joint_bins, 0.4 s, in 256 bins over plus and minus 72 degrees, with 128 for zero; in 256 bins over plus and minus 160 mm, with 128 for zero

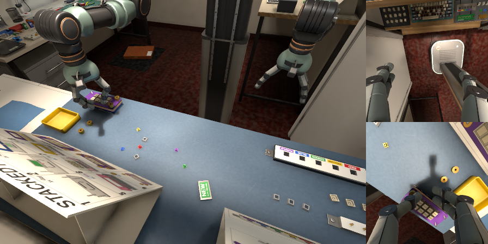R joints 6 10 95 10 -100 45, 449 -294 74, 0 0 -100, 71 -70 0, 20, tips 0 -19 145, 12 18 146, -12 18 146. L joints -46 12 132 9 -85 90, 173 263 62, -1 -1 -100, -13 -99 1, 126, tips 0 75 145, 12 -74 147, -12 -74 147. Torso joints 902. Base. Camera 757 152 471, -61 -27 -75, -37 93 -3

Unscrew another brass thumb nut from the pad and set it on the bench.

119 127 139 128 126 210 40 128 128 128 128 128 128 128 128 128 128 128 128 128 128 128 255 128 128 128 128 128 128 128 128 128 128 128 128 128
